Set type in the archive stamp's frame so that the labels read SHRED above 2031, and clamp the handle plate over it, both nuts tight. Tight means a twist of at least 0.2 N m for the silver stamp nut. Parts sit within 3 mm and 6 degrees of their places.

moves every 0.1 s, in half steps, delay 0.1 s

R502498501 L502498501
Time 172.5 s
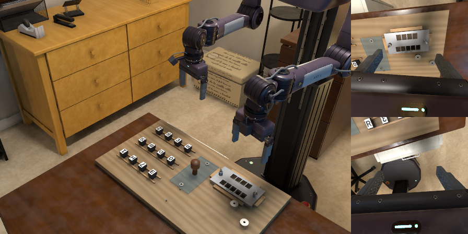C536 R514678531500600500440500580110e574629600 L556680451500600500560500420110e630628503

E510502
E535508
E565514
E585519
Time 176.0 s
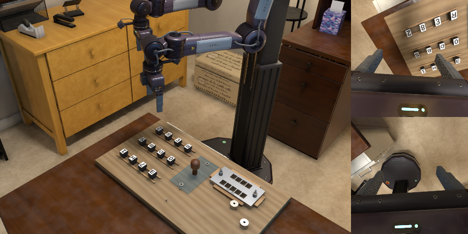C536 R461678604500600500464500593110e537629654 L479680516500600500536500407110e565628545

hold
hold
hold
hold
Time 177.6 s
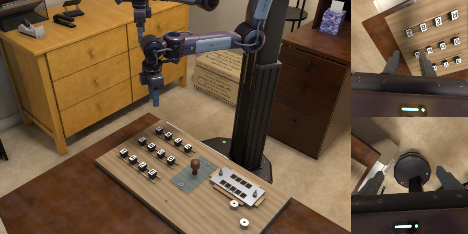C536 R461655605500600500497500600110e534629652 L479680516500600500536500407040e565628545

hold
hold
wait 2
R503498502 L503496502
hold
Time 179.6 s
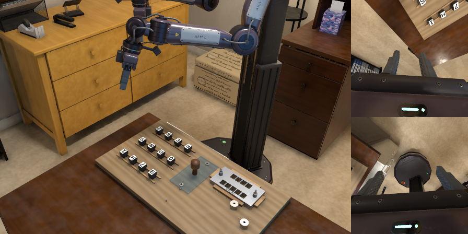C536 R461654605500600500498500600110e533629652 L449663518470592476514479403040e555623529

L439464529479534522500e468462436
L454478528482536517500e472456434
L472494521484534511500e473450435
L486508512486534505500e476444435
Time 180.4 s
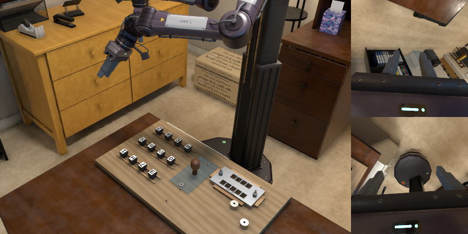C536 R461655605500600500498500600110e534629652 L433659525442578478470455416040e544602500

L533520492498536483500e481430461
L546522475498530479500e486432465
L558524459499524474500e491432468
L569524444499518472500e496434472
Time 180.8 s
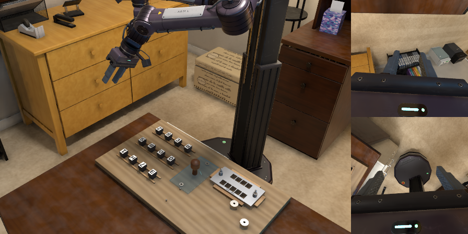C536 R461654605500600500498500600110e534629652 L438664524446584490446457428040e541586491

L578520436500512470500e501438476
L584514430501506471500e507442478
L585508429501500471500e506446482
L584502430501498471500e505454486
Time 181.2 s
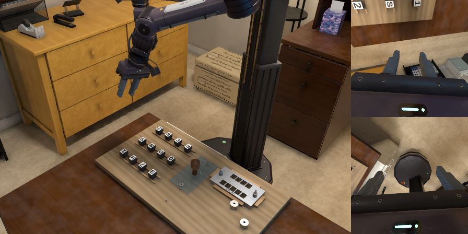C536 R461654604500600500498500600110e534629652 L456669508467594496429472435040e543572484

L580498435503494472500e508462489
L576496444505492476500e510464490
L569492454504490481500e512468491
L560490460503490482500e506474495
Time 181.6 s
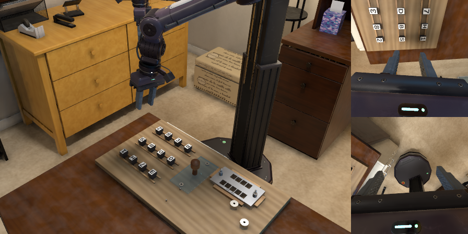C536 R461654604500600500498500600110e534629652 L474670493487599498428489432040e546562480

L551492468502492484500e504480498
L539492477501494488500e501486498
L528494486502496491500e502490501
L516496495501496496500e497498500
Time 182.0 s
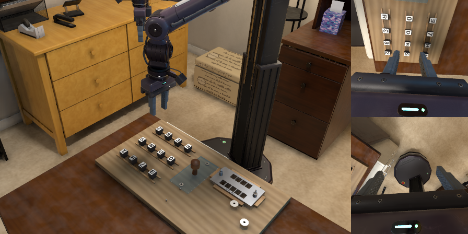C536 R461654604500600500498500600110e534629652 L486668485498600499432498427040e549557479

Le494502501
hold
hold
hold
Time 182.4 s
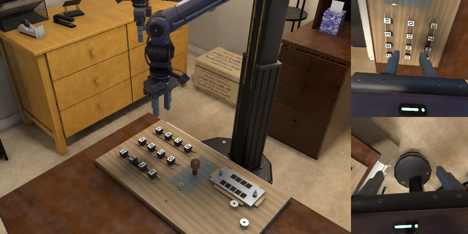C536 R461654604500600500498500600110e533630651 L488668484500600500433500426040e549556479

hold
hold
hold
L502496504
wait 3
R503502502 L500502503
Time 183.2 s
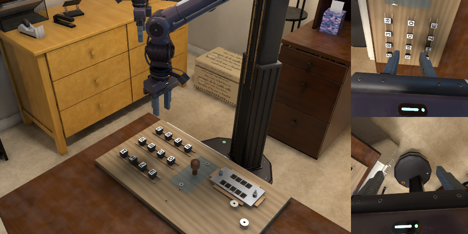C536 R461654604500600500498500600110e533629651 L488668484500600500433500426040e549556479

R503510502e497508498 L500510503e492512504
R500522503e495522496 L502522504e493524502
R500534503e495534496 L503534502e494536501
R500544503e497540498 L502542501e493544502
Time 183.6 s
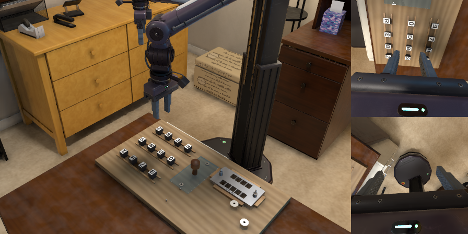C536 R462658604500600500498500600110e534632652 L488672484500600500433500426040e549559479

R500550503e498542499 L500548503e492548504
R500546503e497542500 L500546503e492548504
R502540504e496540499 L500538503e493542502
R503538502e495540496 L500536503e496542502
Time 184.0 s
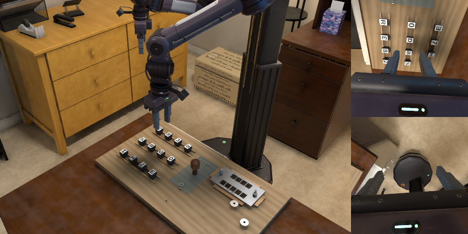C536 R461669604500600500498500600110e534641652 L487683484500600500433500426040e549569479

R502538501e495540496 L502536504e496542502
R500540503e495540496 L503538502e496542502
R500538503e495540496 L502538501e493542502
R502538501e495540496 L502538501e493542502
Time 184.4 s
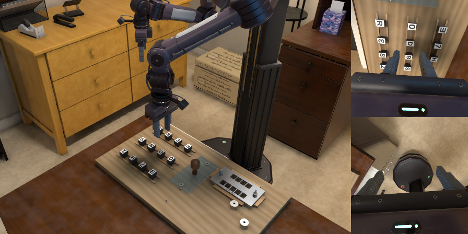C536 R461678605500600500498500600110e534650652 L488692484500600500433500426040e549578479

R502536501e495540496 L500536503e496540502
R502538504e495540496 L500536503e496542502
R502540504e497540498 L502538501e496542502
R500542503e497540498 L502540501e493542502
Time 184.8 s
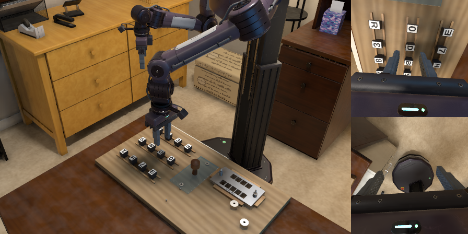C536 R462687605500600500498500600110e534659652 L487700484500600500433500426040e549587479

R500538503e495540496 L500536503e494542501
R500530503e494540495 L500528503e497538500
R502518501e492532494 L503516502e500526500
Re494514495 L503504502
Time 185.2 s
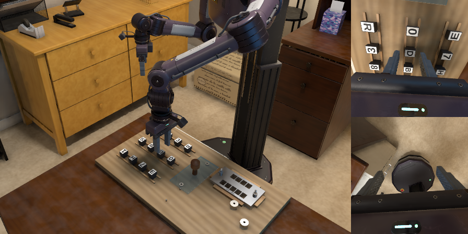C536 R461695605500600500498500600110e534668652 L487708484500600500433500426040e549596479

hold
hold
hold
hold
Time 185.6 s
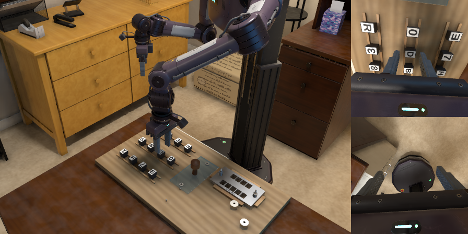C536 R462695604500600500498500600110e533670651 L488708484500600500433500426040e549597479

L495516504500502500500
L492530504
L495532504501502498500
L500526503500502500479
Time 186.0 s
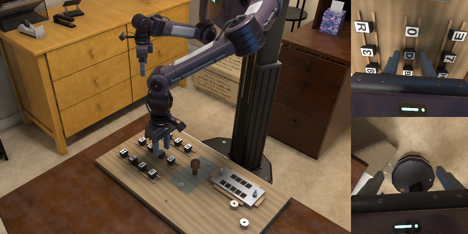C536 R462695604500600500498500600110e534670652 L486713484500600500432500427040e547599480

L502516504
hold
hold
hold
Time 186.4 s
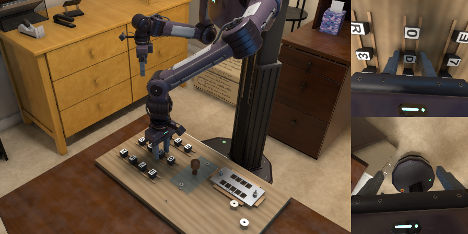C536 R462695604500600500498500600110e534670652 L486716485500600500432500427038e546601480

hold
hold
L502498501
L502494501500500500494
L502476501
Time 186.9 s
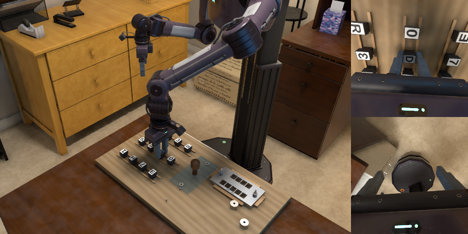C536 R462695604500600500498500600110e534670652 L486716484500600500432500427025e546601480

L504454501
L520438490
L542432477
L565436463
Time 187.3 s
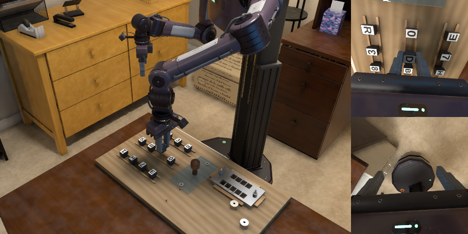C536 R461695604500600500498500600110e534670652 L489705482500600500431500427025e551597478

L580446452e585478483
L589464447e586486489
L592482446
L593492445
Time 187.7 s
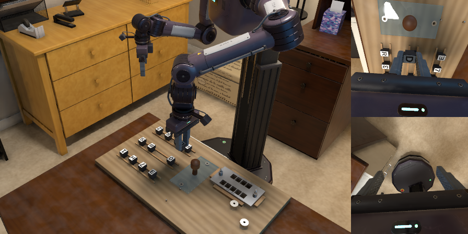C536 R462695604500600500498500600110e534670651 L507695471500600500432500427025e571592474

L595498443
L595502443
L592508446
L577526453
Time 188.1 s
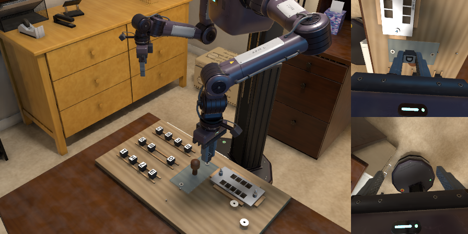C536 R462695604500600500498500600110e534670652 L528696458500600501431500427025e591595475

L559542464
L534548481
L514542495
L504524501
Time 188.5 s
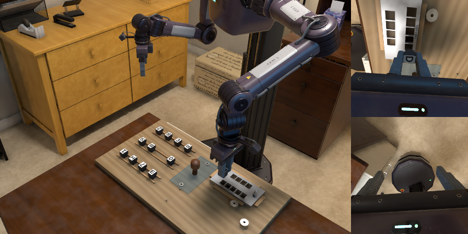C536 R462695604500600500498500600110e533670651 L539705451500600501432501427025e597597477

hold
hold
hold
hold
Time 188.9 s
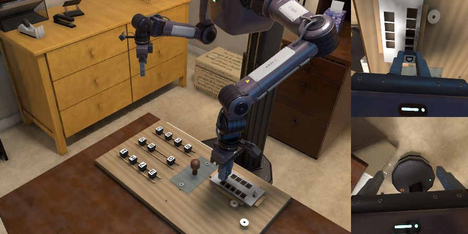C536 R462695604500600500498500600110e534670651 L539707451500600500432500427025e596597477

hold
L499496502
hold
hold
L500498503
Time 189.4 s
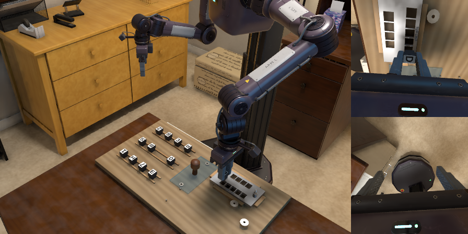C536 R462695604500600500498500600110e534670651 L539707451500600500432500427025e596597477

hold
L502498504
L504498505
L504500505500498500500
L502504504
L500508503
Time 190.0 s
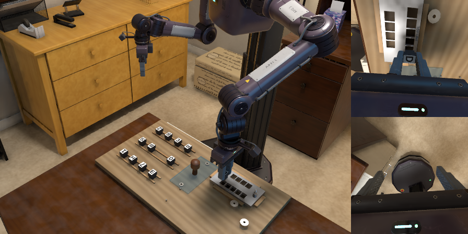C536 R462695604500600500498500600110e534670651 L539707451500600500432500427025e596597477

L500510503
L503510502
L503508502
L500508503
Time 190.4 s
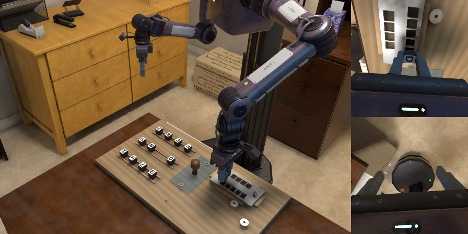C536 R461695604500600500498500600110e534670651 L539710451500600500432501426025e595597476

L500508503
L500508503
L500510503
L502510501e493506500
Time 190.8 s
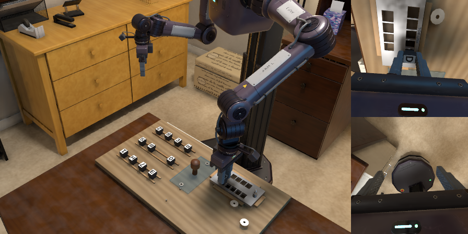C536 R462695604500600500498500600110e534670651 L539712451500600500432500427025e593597476

L502508501e494508501
L500506503e492506501
L500508503
L500508503
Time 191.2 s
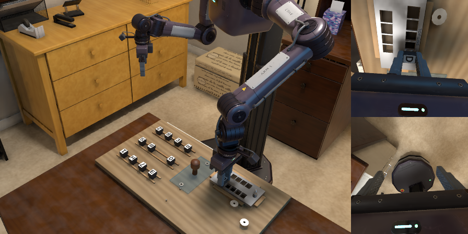C536 R461695604500600500498500600110e533670651 L539715451500600500432500426025e592598476

hold
hold
L503500502500500500510
L503500502500500500508
hold
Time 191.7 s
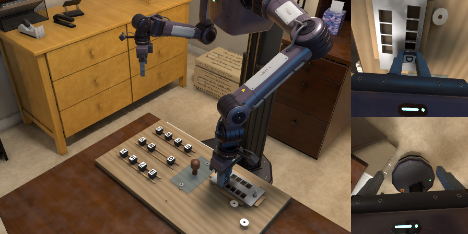C536 R462695604500600500498500600110e533670651 L539716451500600500432500427025e592599476

hold
hold
hold
L500484503
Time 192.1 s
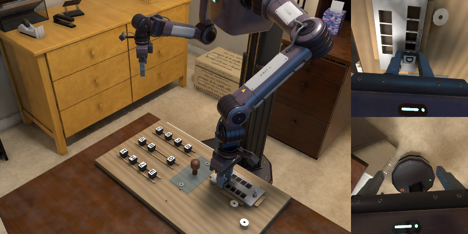C536 R462695604500600500498500600110e533670651 L539716451500600500432500427033e592599476

L500460503
L489440504500518500500
L468430506500548500500
L448440509500574500503
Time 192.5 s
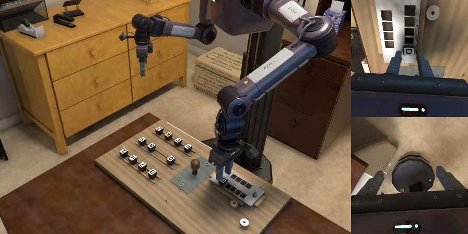C536 R462695604500600500498500600110e533670651 L537706452500600500424500435033e595598476

L440464510500592500500
L436482512500600500500
L434492511500600500500
L434496511500600500500e432492492
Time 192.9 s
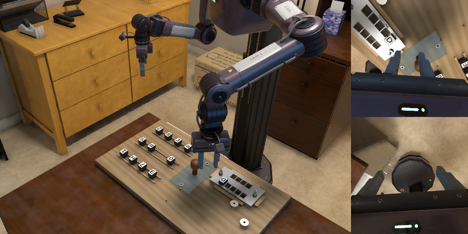C536 R461695604500600500498500600110e533670651 L524699454500600500400500500036e588597475

L436498512500600500500
L434496511499600502500
L438500514500600500500
L436502512500600500503
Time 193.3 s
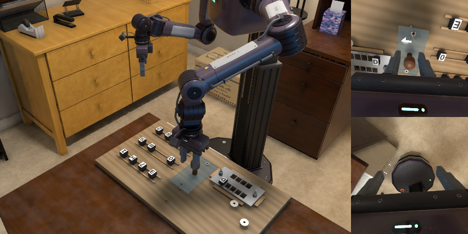C536 R461695604500600500498500600110e533670651 L509699456500600500429500570036e574595474

L436504512499600502500e427492511
Re497498498 L434510511499600502504e424494516
Re494508498 L436518512500600500500e423510520
L437520511500598500500
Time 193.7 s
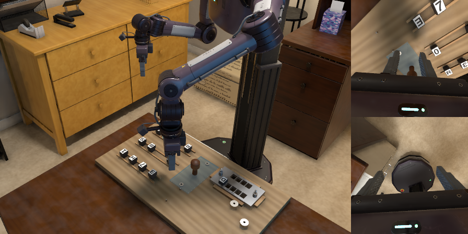C536 R462696605500600500498500600110e534669652 L494702458501600500498500600040e558594476

L440520510502592501500e430522528
L453520510500578500500
L466518509499558502500
L478512506499536502500
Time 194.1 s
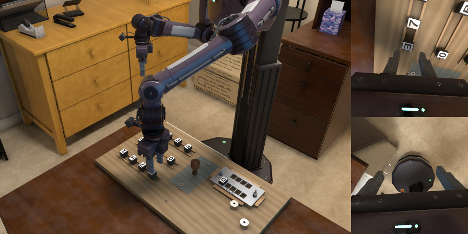C536 R461695604500600500498500600110e534670652 L481707460501600500559499581040e543598482

hold
L500498503500502500500
hold
hold
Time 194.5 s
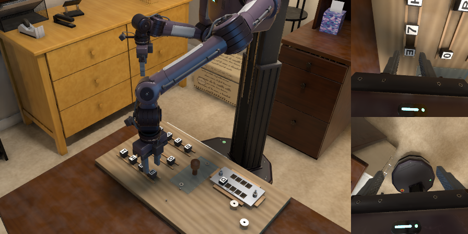C536 R462695604500600500498500600110e534670652 L479708460501600500568500574040e539599484

hold
L503498502
hold
L503498502
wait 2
L502514504
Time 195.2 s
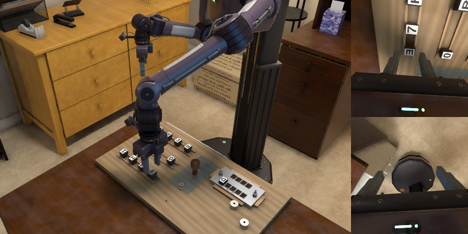C536 R462695604500600500498500600110e534670652 L480708460501600500568500574040e539599483

L502530504499502502500
L502532504
L502524504500500500480
L500512503
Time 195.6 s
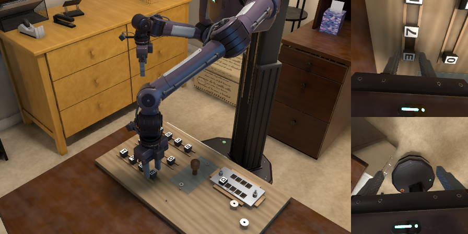C536 R462695604500600500498500600110e534670652 L480715460500600500568500573040e538602484

hold
hold
hold
hold
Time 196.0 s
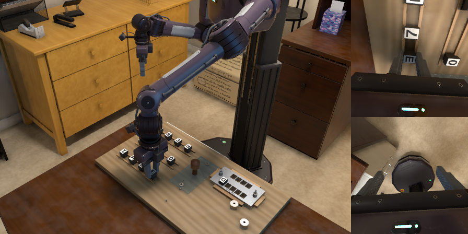C536 R462695604500600500498500600110e534670652 L480716460500600500568500573025e537604485

L503494502
L502472504500500500494
L506448502500494500500
L527436497500464500500
L552436494500430500500
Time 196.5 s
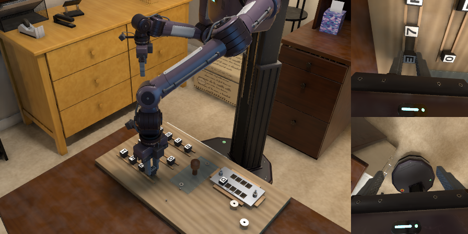C536 R461695604500600500498500600110e534670652 L480710460500600500567500575025e540600483

L567446490500410500500
L571458488500402500500
L571468488500400500500
L570476490500400500500
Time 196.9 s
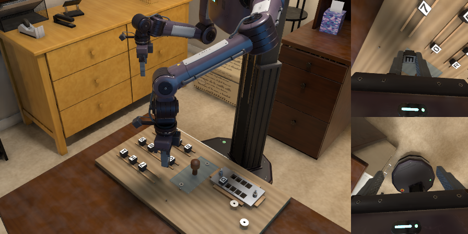C536 R462695604500600500498500600110e534670652 L493699458500600500509500600025e558596476

L572484491501400498500
L572490491501398498500
L573496489500398500500
L571498488500400500500
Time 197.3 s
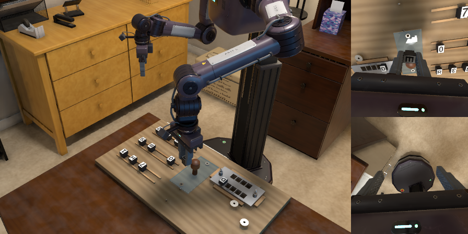C536 R462695604500600500498500600110e534670652 L509695455500600500436500577025e575596474

L571500488500400500500
L570502490500400500500
L572508491500400500500
L570514490500400500500
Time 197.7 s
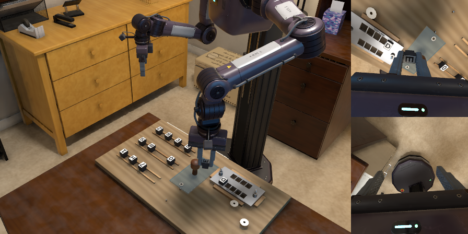C536 R462695604500600500498500600110e533670652 L525695451500600500400500509025e589597475

L568526488501404498500
L560534490500414500500
L545540493500438500500
L528540499500462500500
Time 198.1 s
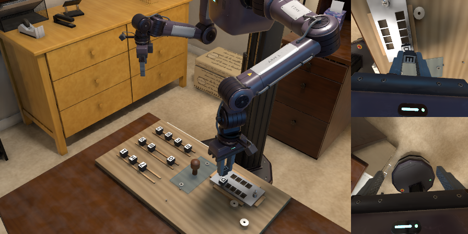C536 R462695604500600500498500600110e533670652 L540701449500600500420500440025e599597477

L512524501498482499500
hold
L503498502
L503496502500500500500
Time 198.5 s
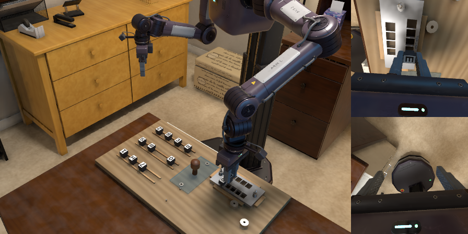C536 R461695604500600500498500600110e533670652 L543707448500600500432500427025e598597477

hold
L502498501
L503500500
L502504501
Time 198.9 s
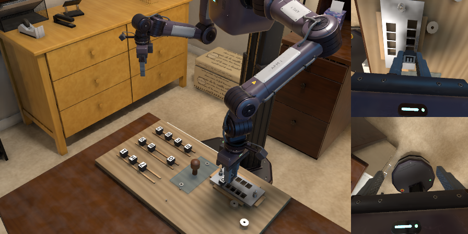C536 R462695604500600500498500600110e533670652 L544707448500600500432500427025e599597477

L500506503
L502508501499500502500
L502508501
L502508501
